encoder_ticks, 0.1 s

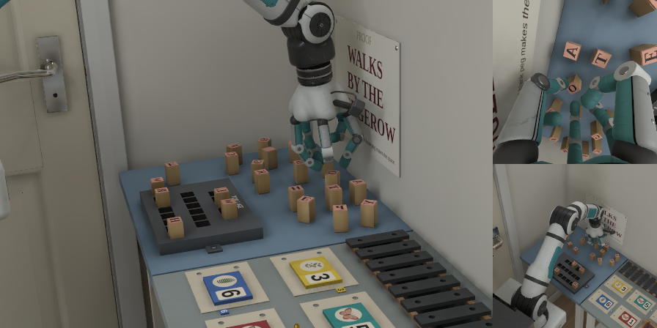R joints -8 49 79 0 44 -132, 720 94 64, 12 2 -99, -76 65 -8, 28, tips 0 -29 147, 26 -9 108, 10 15 146, -11 15 147, -26 -8 108. Torso joints 670. Camera 107 -1126 559, 33 88 -34, 93 -37 -6
1957,2608,2952,2051,2550,548,28,0,-29,147,26,-9,108,10,15,146,-11,15,147,-26,-8,108,670

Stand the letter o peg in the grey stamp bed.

1958,2611,2952,2053,2541,550,28,0,-29,147,26,-9,108,11,15,147,-11,15,147,-26,-8,109,670
